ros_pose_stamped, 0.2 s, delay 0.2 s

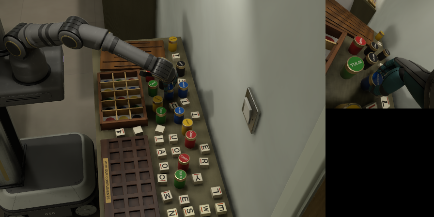R 584 -166 55, 0 0 -100, 58 81 0, 35, tips 13 14 105, 18 62 105, 4 61 106. Base. Camera 338 -1231 1139, 14 66 -74, 98 -18 3
pose: {position: {x: 0.5843, y: -0.1662, z: 0.0551}, orientation: {x: -0.306, y: -0.952, z: -0.002, w: 0.001}}
gripper: {position: 0.0347}
thumb: {thumb_x: 0.0128, thumb_y: 0.0144, thumb_z: 0.1046}
index: {index_x: 0.0178, index_y: 0.0623, index_z: 0.1054}
middle: {middle_x: 0.0036, middle_y: 0.0610, middle_z: 0.1057}
base: {forward: 0.0000, left: 0.0000, turn_left: 0.000}

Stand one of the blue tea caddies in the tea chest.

pose: {position: {x: 0.5835, y: -0.1661, z: 0.0935}, orientation: {x: -0.306, y: -0.952, z: -0.002, w: 0.001}}
gripper: {position: 0.0178}
thumb: {thumb_x: 0.0138, thumb_y: 0.0284, thumb_z: 0.1026}
index: {index_x: 0.0171, index_y: 0.0532, index_z: 0.1043}
middle: {middle_x: 0.0036, middle_y: 0.0563, middle_z: 0.1044}
base: {forward: 0.0002, left: 0.0002, turn_left: 0.000}
